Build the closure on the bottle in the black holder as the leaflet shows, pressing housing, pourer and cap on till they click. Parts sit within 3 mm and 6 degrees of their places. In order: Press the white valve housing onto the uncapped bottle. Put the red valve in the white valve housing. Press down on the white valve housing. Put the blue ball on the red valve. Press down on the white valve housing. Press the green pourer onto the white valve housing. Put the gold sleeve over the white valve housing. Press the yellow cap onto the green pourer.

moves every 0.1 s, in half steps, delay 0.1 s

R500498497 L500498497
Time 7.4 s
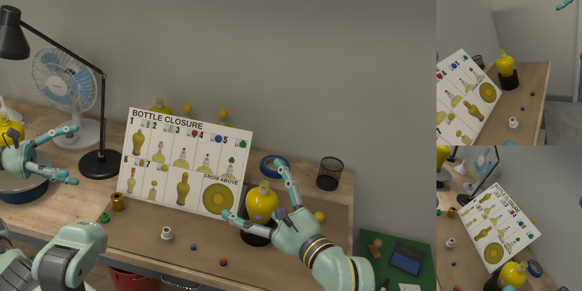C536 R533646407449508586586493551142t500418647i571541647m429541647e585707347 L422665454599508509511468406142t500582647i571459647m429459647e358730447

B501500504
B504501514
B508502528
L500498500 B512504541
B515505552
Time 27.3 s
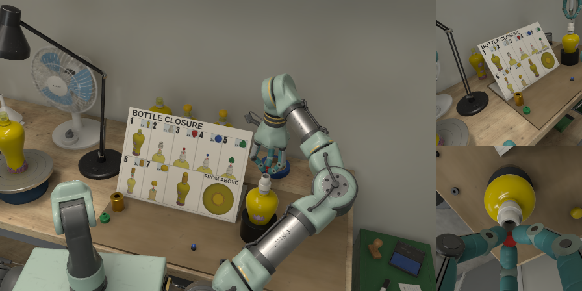C536 R547683479500600500598500521009t500488646i511506646m488506646e574651419 L367665444578508562560468427142t500582647i571459647m429459647e318730404

R498514499501500498500
R500524497
R501528496t500506497i490495495m510495495
R502520497t500502499i497498498m503498498
Rt500499500i501500500m499500500
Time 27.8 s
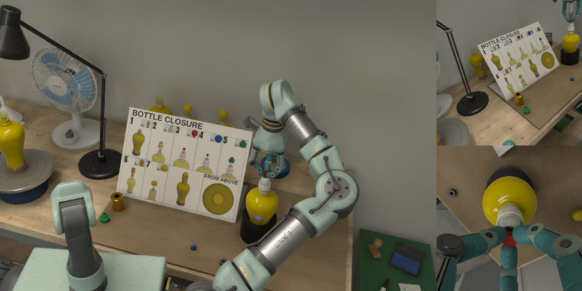C536 R547688479501600500598499521009t500488646i511506646m488506646e575653419 L367665444578508562560468427142t500582647i571459647m429459647e318730404

R501502498t500498500i502501500m498501500
Rt500497499i503502500m497502500
hold
Rt500498500m497502501
Ri501501500
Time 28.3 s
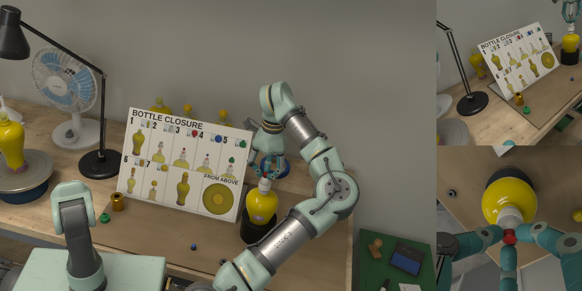C536 R547688479501600500598499521015t500484646i514508646m487507645e576654419 L367665444578508562560468427142t500582647i571459647m429459647e318730404

Rm496503501
Rm496503502
hold
Rm496503502
Rm496504503
Rm495504503
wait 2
Rm494503503
hold
Rm494504503
R502500497t500497500i502501500m491505503
R499492494500498500500i503502500m491506503
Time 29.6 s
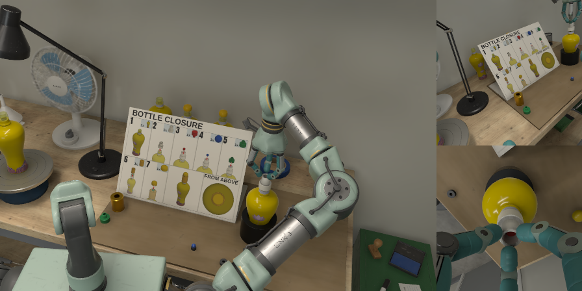C536 R547688479501600500598499521017t500483646i515508646m486508646e575654419 L367665444578507562560468427142t500582647i571459647m429459647e318730404

R495482494500496500500m490506503
R481476488500488500500m501500499
R468482483500480500500t500499500m504498498
R453496476500472500500m505497498
R444510472502466501500
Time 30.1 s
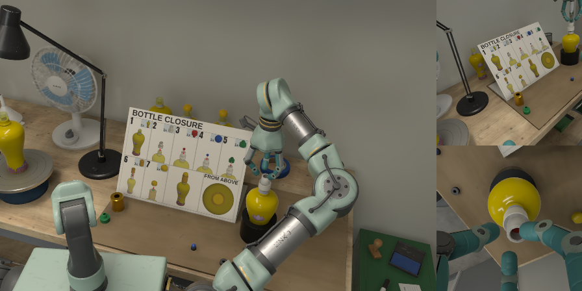C536 R544685477501600500596499527027t500480646i518510646m479512648e574652419 L367665444578508562560468427142t500582647i571459647m429459647e318730404

R436532469500462503500e504528518
R431552465500460503500
R430572466500460503500
R429582468500460503500
R429590471500460503500
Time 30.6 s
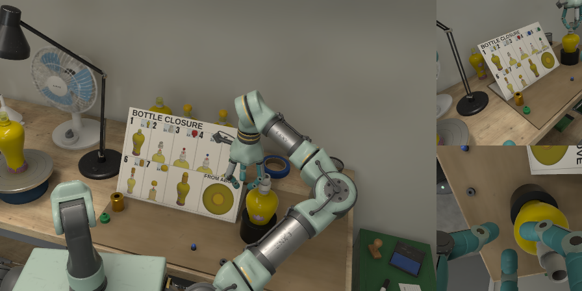C536 R530694471500600501585499553025t500480646i518510646m482511647e575658422 L367665444578508562560468427142t500582647i571459647m429459647e318730404

R431594475499460502500
R431598478500462500500
R433598479500462500500
R431598478500464500500
R433596479500466500500
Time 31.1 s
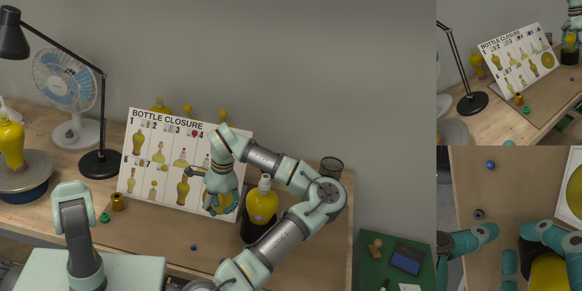C536 R514715466500600501565500576025t500480646i518510646m482511647e574669431 L367665444578508562560468427142t500582647i571459647m429459647e318730404

R435594480500470500500
R443588482500474500500
R458572486499480502500
R473554489500488503500
R488532493
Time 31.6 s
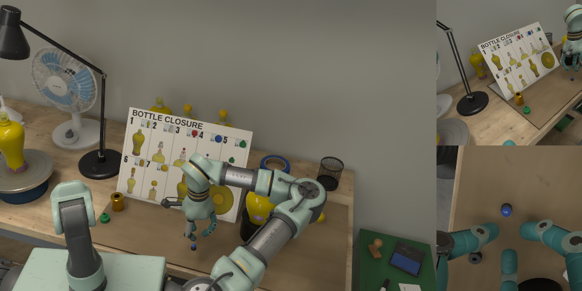C536 R500736462501600500546500589025t500480646i518510646m482510647e567680441 L367665444578508562560468427142t500582647i571459647m429459647e318730404

hold
hold
hold
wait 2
R503498500
R504496501
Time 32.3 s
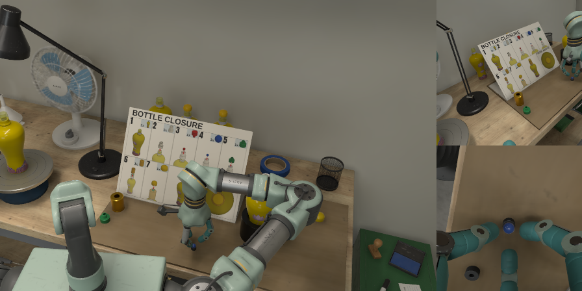C536 R498740462500600500544500590025t500480646i518510646m482510647e566683442 L367665444578507562560468427142t500582647i571459647m429459647e318730404

hold
hold
hold
R501516496500498500500
R502534494498498499500
R502538494
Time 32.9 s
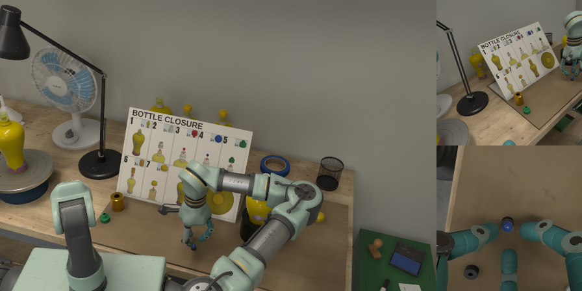C536 R498740462500600500544500590025t500480646i518510646m482511647e566683442 L367665444578507562560468427142t500582647i571459647m429459647e318730404

R502530497t500503500i497498500m504498500
R501516498t500504500i496498500
R501508498m504497500
Rt500504500i496498500m504497500
R502500497t500504500i496498500m504497500
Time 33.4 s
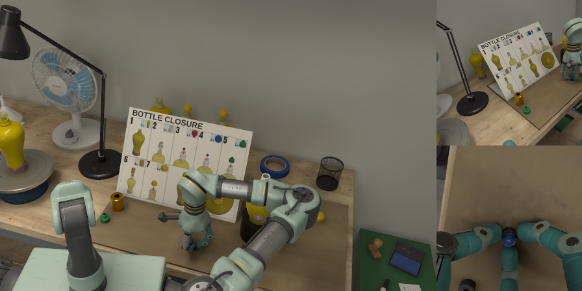C536 R498747462500600500543500590018t500483646i515508646m485509647e566687443 L367665444578508562560468427142t500582647i571459647m429459647e318730404

Rt500504500i496498500m505498500
Rt500504500i496498500m501500499
Rt500501500i499499500m502499499
R501496498t500504498i494497497m507496496
R501486498t500506496i491495494m510494494
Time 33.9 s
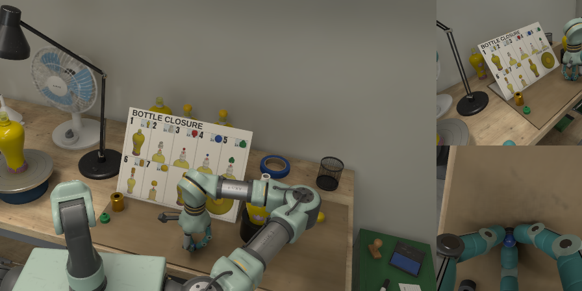C536 R498747461500600500543500590011t500487647i512507647m488507647e566687443 L367665444578507562560468427142t500582647i571459647m429459647e318730404

R504470498500502500500m510494495
R509446502502508501500e502476494
R516426505502514501500i492496496m509495496e507464488
R528406509500522500500e513452480
R539392512500530500500
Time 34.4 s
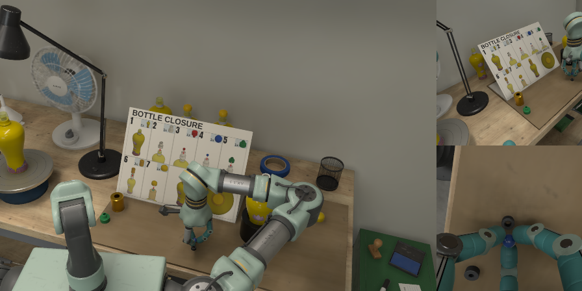C536 R499739462500600500547500588009t500487646i511506646m489506646e567683442 L367665444578507562560468427142t500582647i571459647m429459647e318730404

R546386515501536498500
R549386515501538498500
R553392516501540498500
R555398517501542498500
R558406517501542498500
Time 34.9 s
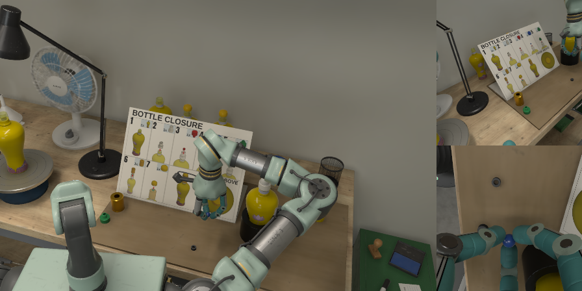C536 R509715466501600501568499573009t500487646i511506646m489506647e571669434 L367665444578507562560468427142t500582647i571459647m429459647e318730404

R562410517501542498500
R567414518501542498500
R568416520500542500500
R570422521500540500500
R571428522500540503500
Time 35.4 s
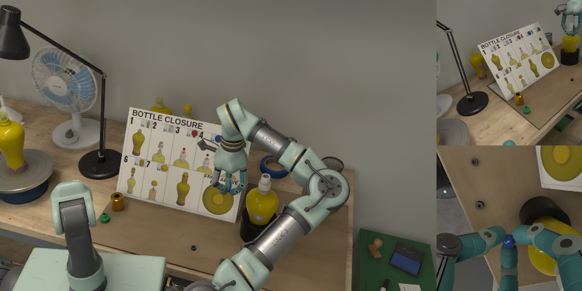C536 R523695470501600501588499547009t500487646i511506646m489506647e573658426 L367665444578507562560468427142t500582647i571459647m429459647e318730404

R576440523502542501500
R577452524500542500500
R577468521500540500500
R571482519500536500500
R557496514500528500500
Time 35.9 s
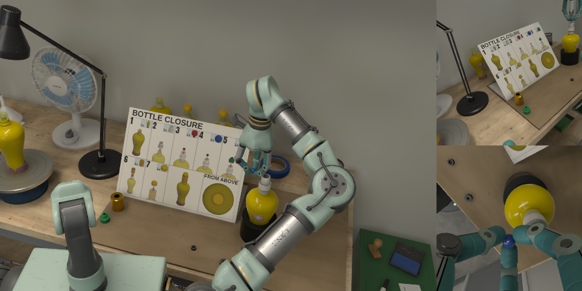C536 R539683476500600500599500517009t500487646i511506646m489506647e573651420 L367665444578508562560468427142t500582647i571459647m429459647e318730404

R540504510501520498500
R522506504501512498500
hold
Rm508494496
hold
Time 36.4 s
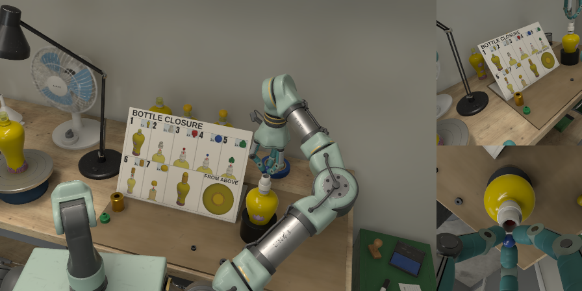C536 R548683478500600500600500501009t500487646i511506646m489506647e574651419 L367665444578508562560468427142t500582647i571459647m429459647e318730404

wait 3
R500498497
hold
hold
R501512498
R501526498499500502500
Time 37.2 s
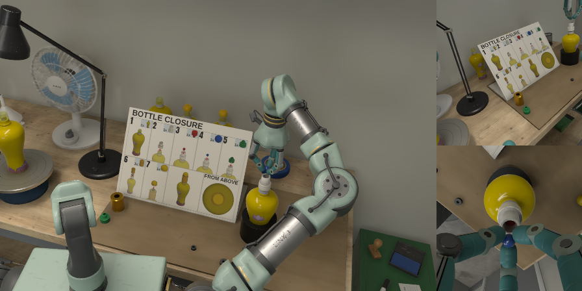C536 R547683478500600500600500502009t500487646i511506646m489506647e574651419 L367665444578508562560468427142t500582647i571459647m429459647e318730404

R501528498
R501520498t500504498i494497497m506496496
R501510498t500501499i498499499m502499499
Rt500499500i501500500m499500500
Rt500498500i502501500m498501501
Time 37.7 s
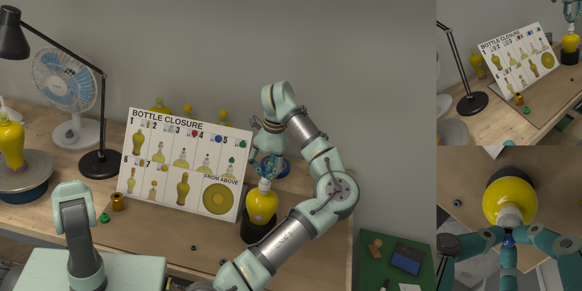C536 R547688479500600500600500502010t500486646i511506646m489506646e576654419 L367665444578508562560468427142t500582647i571459647m429459647e318730404

Rt500497500i503502500m497502501
hold
Rm496502501
Rt500501500
Rm495502501
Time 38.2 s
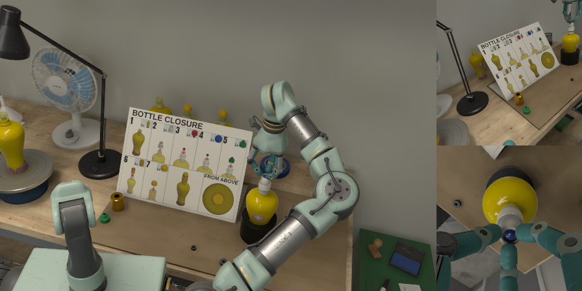C536 R547688479500600500600500502015t500483646i514508646m488506646e576654419 L367665444578508562560468427142t500582647i571459647m429459647e318730404

Rm495502502
hold
Rm495503503
hold
Rm494503503
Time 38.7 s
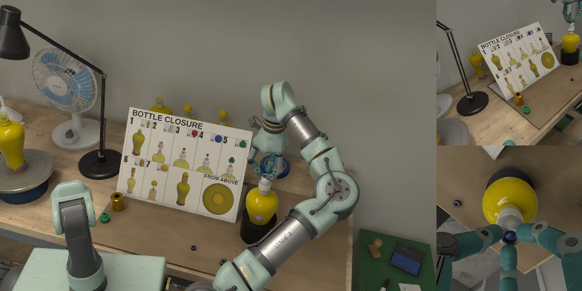C536 R547688479500600500600500502015t500484646i515508646m487507646e576654419 L367665444578508562560468427142t500582647i571459647m429459647e318730404

hold
Rm493503503
hold
hold
Rm492504504
hold
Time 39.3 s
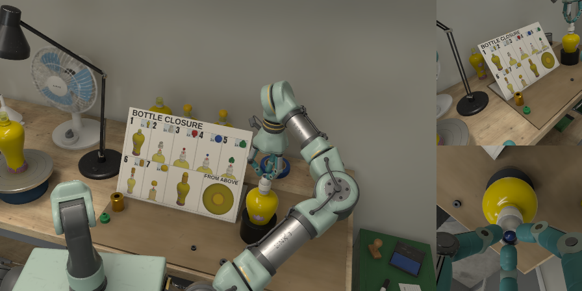C536 R547688479500600500600500502015t500484646i515508646m487507646e576654419 L367665444578508562560468427142t500582647i571459647m429459647e318730404

hold
Rm492504503
Rm492504503
R501500496t500496500i503502500m487506503
R494494498500502500500t500495500m486507503
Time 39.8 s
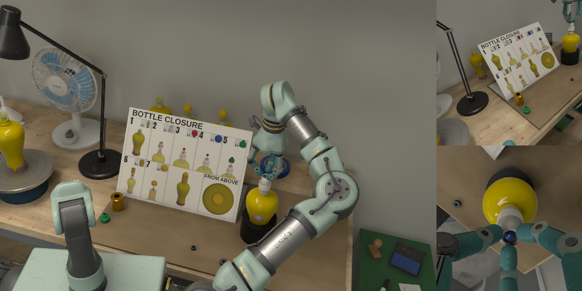C536 R547688479500600500600500502017t500484646i515508646m486508647e576654419 L367665444578508562560468427142t500582647i571459647m429459647e318730404

R482488501500504500500i503502500m495503500
R457488507502510501500m504499498e481500528
R430498512502514501500t500499501e476510542
R407514517502520501500m505498498
R390524519500524503500
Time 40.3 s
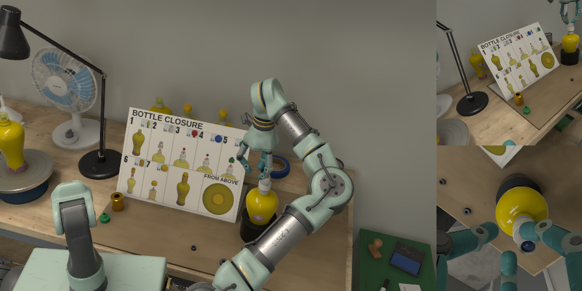C536 R538687480499600500600501495027t500479646i518510646m479511647e573654423 L367665444578508562560468427142t500582647i571459647m429459647e318730404

R380526519502528504500
R376522513504528505500
R374516504504530505500
R373508498504532505500
R372502493504532505500e427516565
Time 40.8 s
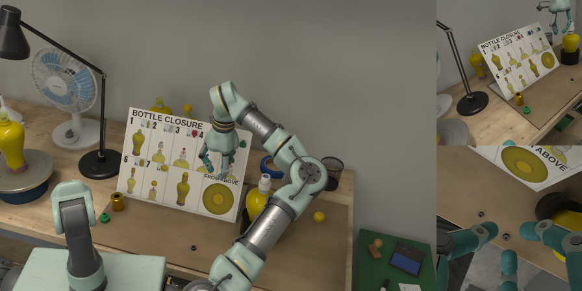C536 R511692484497600502597503474026t500479647i518510646m481511646e563659437 L367665444578508562560468427142t500582647i571459647m429459647e318730404

R372498490502532504500e421516563
R373502491502532504500
R374506494501532506500
R374512497501532506500
R376518501500532507500
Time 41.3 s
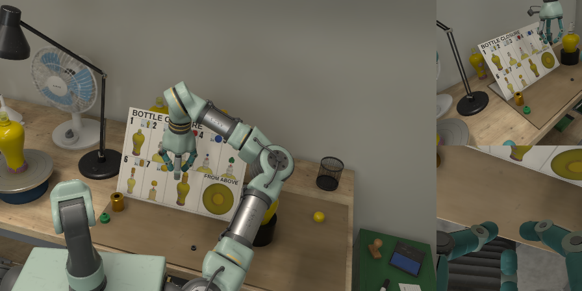C536 R482693483495600505587506451026t500479647i518510646m481511646e545662451 L367665444578508562560468427142t500582647i571459647m429459647e318730404

R379530503500530507500
R385544502500528507500e404550543
R392558503500526507500
R398572502500524507500
R406580504501522506500
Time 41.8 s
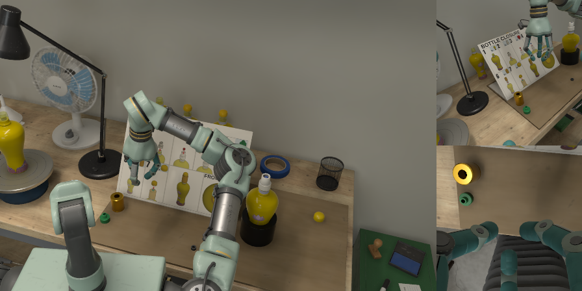C536 R455703484492600505574510433026t500479647i518510646m481511646e524670461 L367665444578508562560468427142t500582647i571459647m429459647e318730404

R412590503499520504500
R416594504499520504500
R420598502499518504500e431584510
R428596502500518503500
R433592502500516503500e443564502
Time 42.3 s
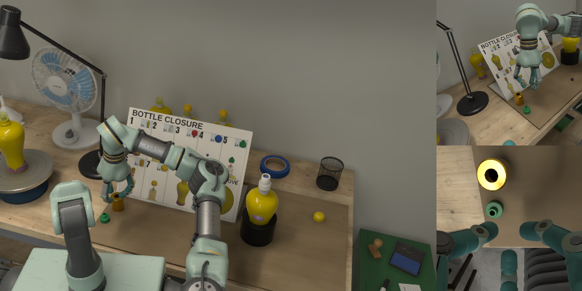C536 R435724486490599506562511422026t500479647i518510646m481511646e507686465 L367665444578508562560468427142t500582647i571459647m429459647e318730404

R452574501500512503500
R468554498
R486530499502504501500
R496512499
hold
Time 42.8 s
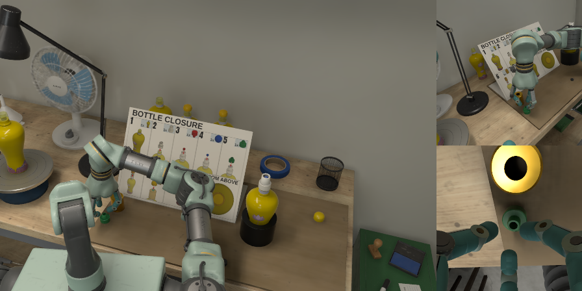C536 R426738486489599507556512418026t500479647i518510646m481511646e499696465 L367665444578508562560468427142t500582647i571459647m429459647e318730404

hold
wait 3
R505496496
hold
hold
hold
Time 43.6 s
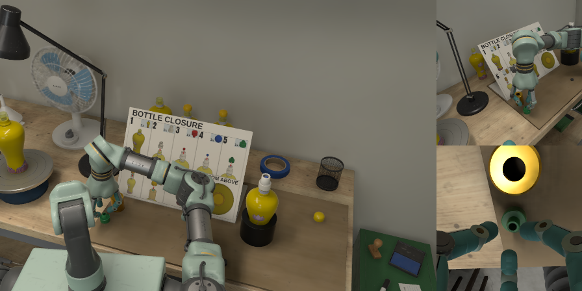C536 R426738486489599507556512418026t500479647i518510646m481511646e499697465 L367665444578508562560468427142t500582647i571459647m429459647e318730404

hold
R501498498
hold
R503498500
R503498500
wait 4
R501498498500500503500
hold
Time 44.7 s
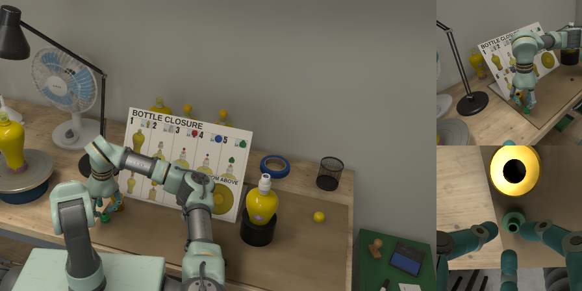C536 R426738487489599507556512418026t500479647i518510646m481511646e499697465 L367665444578508562560468427142t500582647i571459647m429459647e318730404

R502498497
hold
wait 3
R501496498501500498500
hold
hold
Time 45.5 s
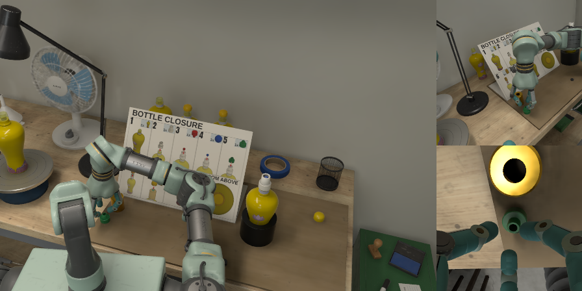C536 R426738487488599507556512418026t500479647i518510646m481511646e499697465 L367665444578508562560468427142t500582647i571459647m429459647e318730404

hold
R506504499
R507510500
R507518500
R506522499
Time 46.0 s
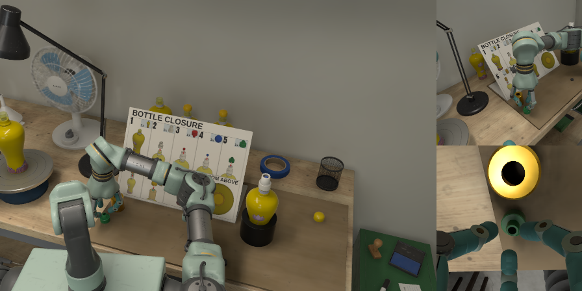C536 R427739487489599507556512418026t500479647i518510646m481511646e500697465 L367665444578508562560468427142t500582647i571459647m429459647e318730404

R502522497500498500500
R502518497t500505499i497499500m503498500
R502512497t500506499i496498500m504498500
R501506498t500505500m504498500
R501502498t500504500i496498500m504498500
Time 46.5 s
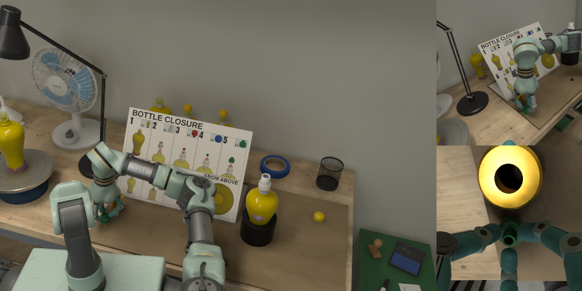C536 R427744487489599507557512418019t500483646i516509646m484509646e500701465 L367665444578507562560468427142t500582647i571459647m429459647e318730404

Rt500504500i496498500m504498500
Rt500499500i501500500m504498500
Rt500499500m505497500
Rm506497499
R503498500
R504486498i499500500m506497499
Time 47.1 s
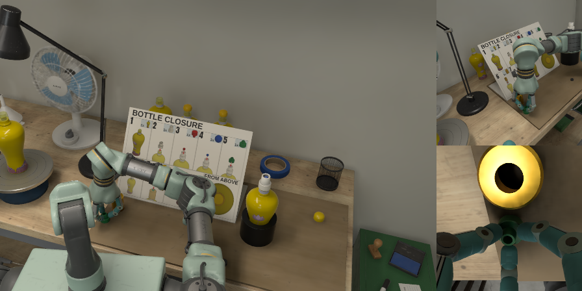C536 R427744487489599507557512419017t500483647i516509647m487507647e500701465 L367665444578507562560468427142t500582647i571459647m429459647e318730404

R507470498
R522450494t500503499i497499499m502498499
R542434492t500507498i493496497m505497497
R566420490t500504500i497498500m503498500
R584414489t500504501i497498501e566452500
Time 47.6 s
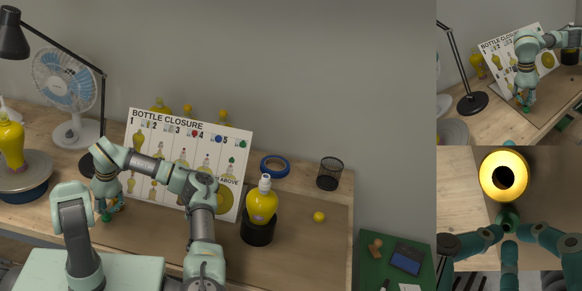C536 R430737487489599507557512419009t500486646i513508646m493504646e503696466 L367665444578507562560468427142t500582647i571459647m429459647e318730404

R598414487t500503501i498499502m502499502
R603418488500498500500t500505500i496498500
R607426486t500506500i495497500m502499500
R608428487498496499500t500506499i495497499
R611428487500496497500i495497500
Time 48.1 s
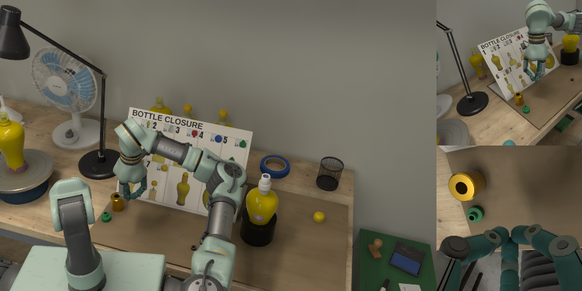C536 R451719485488599508557513419001t500491648i509505647m495504648e522685464 L367665444578507562560468427142t500582647i571459647m429459647e318730404

R613432488501494498500t500505497i495497497m505496496
R614434489501494498500t500506497i494497496m506495496
R615436488e584462456
R617436489500496500500
R615438488
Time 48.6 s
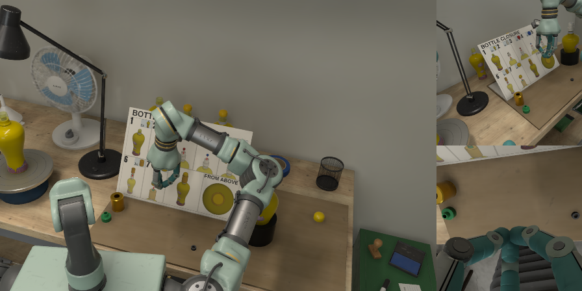C536 R476704482489599508560513421000t500493647i508504647m495504647e543674456 L367665444578508562560468427142t500582647i571459647m429459647e318730404

R617438489
R617442489498502499500
R620444488498504499500t500505497
R620444488500506500500m505496496
R620448488499506502500
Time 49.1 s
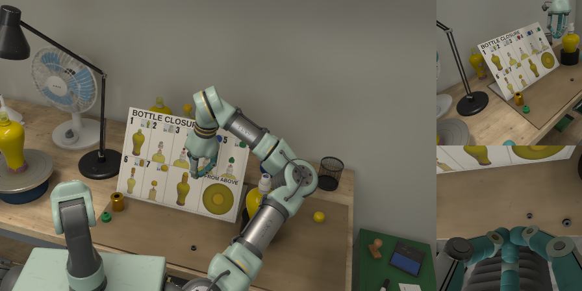C536 R501691480489599507560512421000t500493647i508504647m495504648e561665442 L367665444578507562560468427142t500582647i571459647m429459647e318730404

R621452490m505496497
R624458492498504499500
R626464493t500504498m505496497
R622474495500502500500
R615482495
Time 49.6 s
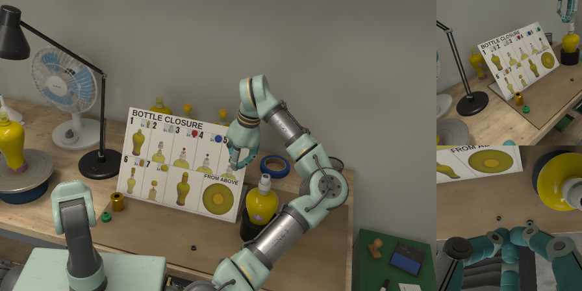C536 R529681479489599507558512419000t500493647i508504647m495505647e573658426 L367665444578507562560468427142t500582647i571459647m429459647e318730404

R592494498m505497497
R565502497
R534504498i495497497
R514502498
hold
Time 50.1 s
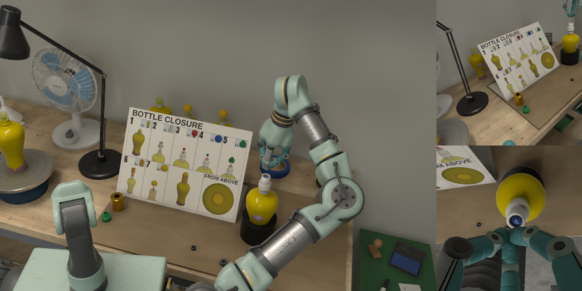C536 R547680478488599507557512419000t500493647i508504647m495505647e578657418 L367665444578508562560468427142t500582647i571459647m429459647e318730404

hold
hold
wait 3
R500498497t500503497
hold
R500498497i496497497
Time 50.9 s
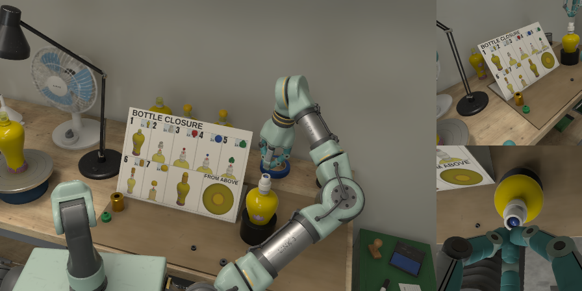C536 R548680478489599507557512419000t500493647i508504647m495504647e578657418 L367665444578508562560468427142t500582647i571459647m429459647e318730404

Rt500504498
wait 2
R484498498t500502499i497499498m502499498
R467498497498500499500t500495500i503502500m495503500e489504521
R440500497498500496500t500487500i509506500m488508500
R418504498t500485500i511507500m486509500
R396514501498500496500m489506500
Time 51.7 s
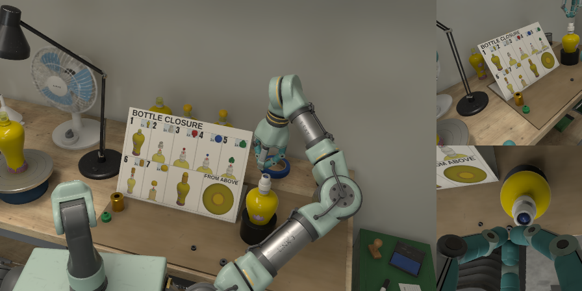C536 R543680478489599506557511419007t500487646i511505646m491507646e576657420 L367665444578508562560468427142t500582647i571459647m429459647e318730404

R385526502500498497500t500495500
R376538503500496497500t500499500
R376544503500494497500t500501500m500499500
R376548503e435534581
R378550505498496499500
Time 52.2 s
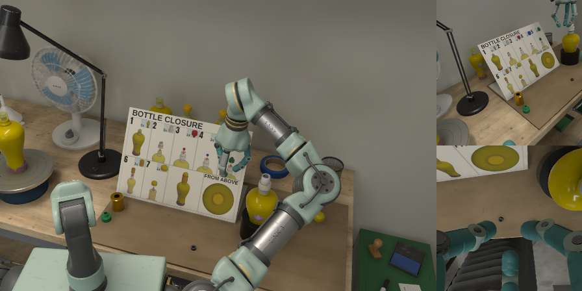C536 R517687480493600505559509420029t500477646i519511646m481512646e567660434 L367665444578508562560468427142t500582647i571459647m429459647e318730404

R378552505498498499500i499500500
R378552505498500499500t500501500m500499500
R379552503498500499500
R381554504498502499500
R381554504497504498500e398542561
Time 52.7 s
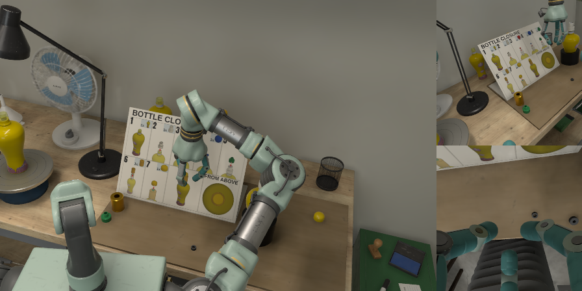C536 R489699481495600504561506421027t500478646i519511646m481511646e550667450 L367665444578508562560468427142t500582647i571459647m429459647e318730404

R382556506497506498500
R382558506497506498500
R384560507500506497500
R386562508500506497500
R387564509
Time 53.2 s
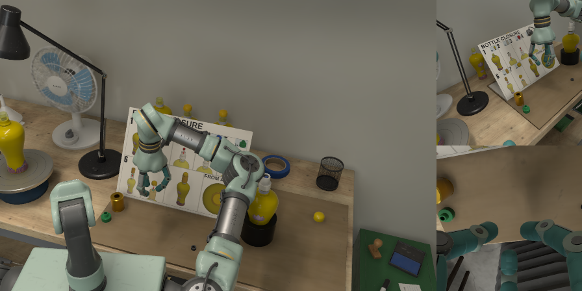C536 R462712483497600501558502418027t500479646i519511646m481511646e527676462 L367665444578508562560468427142t500582647i571459647m429459647e318730404

R390570512498504499500
R393572514e390552512
R398574515500502497500e388552505
R409574513
R431562510
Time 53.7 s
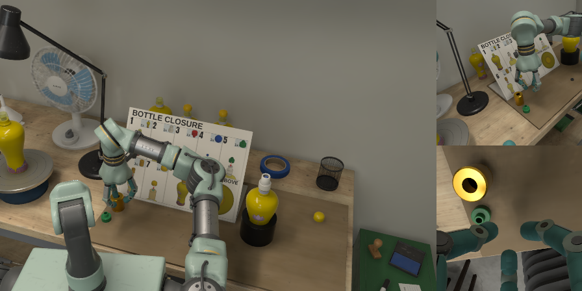C536 R437728486499600500555500417027t500479646i519511646m481511646e503686465 L367665444578508562560468427142t500582647i571459647m429459647e318730404

R458548506
R480528503
R494512498500500500500
hold
hold
